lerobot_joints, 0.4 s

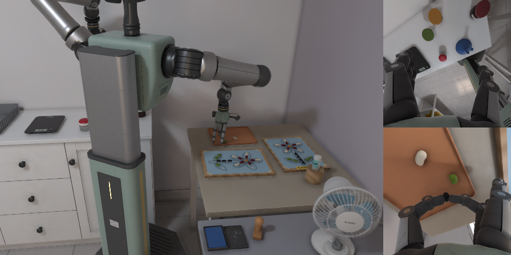R joints 72 43 -97 94 -73 -13 -46, 487 -244 38, -3 -1 -100, -99 -11 3, 6, tips 0 -14 129, 23 90 139, 0 10 130, -23 88 139. L joints 14 134 -5 126 -70 41 -144, 341 444 427, 0 0 -100, 0 -100 0, 126, tips 0 76 145, 23 -74 147, 0 -74 147, -23 -74 147. Torso joints 776. Base. Camera -989 -733 839, 82 37 -44, 42 -91 1
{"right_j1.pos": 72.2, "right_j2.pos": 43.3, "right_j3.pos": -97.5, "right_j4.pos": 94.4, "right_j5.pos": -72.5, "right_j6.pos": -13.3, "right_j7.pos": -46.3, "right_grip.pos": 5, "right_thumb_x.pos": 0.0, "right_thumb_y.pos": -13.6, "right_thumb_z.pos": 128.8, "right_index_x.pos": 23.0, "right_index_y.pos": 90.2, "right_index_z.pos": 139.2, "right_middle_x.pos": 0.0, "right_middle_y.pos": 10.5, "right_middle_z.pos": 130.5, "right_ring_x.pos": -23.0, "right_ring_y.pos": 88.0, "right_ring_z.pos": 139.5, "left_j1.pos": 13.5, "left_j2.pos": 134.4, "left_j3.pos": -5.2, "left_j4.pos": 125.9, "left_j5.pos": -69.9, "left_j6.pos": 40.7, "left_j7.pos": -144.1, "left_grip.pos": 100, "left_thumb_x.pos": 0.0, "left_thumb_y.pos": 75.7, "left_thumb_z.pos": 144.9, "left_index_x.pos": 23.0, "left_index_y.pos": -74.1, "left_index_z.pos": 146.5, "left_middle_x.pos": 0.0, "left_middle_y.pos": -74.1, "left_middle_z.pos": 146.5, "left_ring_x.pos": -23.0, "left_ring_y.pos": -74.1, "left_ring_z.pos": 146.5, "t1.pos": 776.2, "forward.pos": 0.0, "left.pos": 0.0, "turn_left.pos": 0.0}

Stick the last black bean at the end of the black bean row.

{"right_j1.pos": 70.1, "right_j2.pos": 46.6, "right_j3.pos": -95.2, "right_j4.pos": 99.5, "right_j5.pos": -73.7, "right_j6.pos": -14.9, "right_j7.pos": -29.8, "right_grip.pos": 0, "right_thumb_x.pos": 0.0, "right_thumb_y.pos": -10.4, "right_thumb_z.pos": 127.0, "right_index_x.pos": 23.0, "right_index_y.pos": 85.1, "right_index_z.pos": 141.9, "right_middle_x.pos": 0.0, "right_middle_y.pos": 6.2, "right_middle_z.pos": 127.8, "right_ring_x.pos": -23.0, "right_ring_y.pos": 82.2, "right_ring_z.pos": 143.0, "left_j1.pos": 13.5, "left_j2.pos": 134.4, "left_j3.pos": -5.1, "left_j4.pos": 125.9, "left_j5.pos": -69.9, "left_j6.pos": 40.7, "left_j7.pos": -144.1, "left_grip.pos": 100, "left_thumb_x.pos": 0.0, "left_thumb_y.pos": 75.7, "left_thumb_z.pos": 144.9, "left_index_x.pos": 23.0, "left_index_y.pos": -74.1, "left_index_z.pos": 146.5, "left_middle_x.pos": 0.0, "left_middle_y.pos": -74.1, "left_middle_z.pos": 146.5, "left_ring_x.pos": -23.0, "left_ring_y.pos": -74.1, "left_ring_z.pos": 146.5, "t1.pos": 776.2, "forward.pos": 0.0, "left.pos": 0.1, "turn_left.pos": 0.0}
